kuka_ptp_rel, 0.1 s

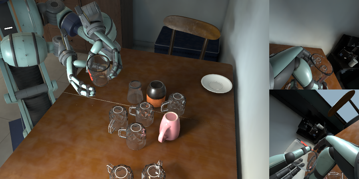R joints 100 -8 -98 80 -157 76 11, 646 225 265, 68 72 -13, 68 -69 -23, 82, tips 15 -1 124, 21 97 126, 4 95 125, -13 95 122. L joints 64 30 -21 102 33 -99 91, 668 233 301, 50 -57 -65, -68 -72 11, 58, tips 14 -7 124, 21 -79 125, 4 -80 125, -12 -78 122. Torso joints 245. Camera 1248 49 731, -68 36 -65, 47 88 -1

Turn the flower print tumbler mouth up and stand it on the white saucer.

R: PTP_REL {A1 -0.64, A2 1.35, A3 1.27, A4 3.21, A5 -0.82, A6 2.30, A7 -0.45}
R: GRIP(84.7)
R: SET_index({index_x 0.1, index_y -1.8, index_z 0.1})
L: PTP_REL {A1 1.07, A2 0.21, A3 -0.23, A4 -0.95, A5 -0.53, A6 -0.29, A7 -0.21}
L: GRIP(42.5)
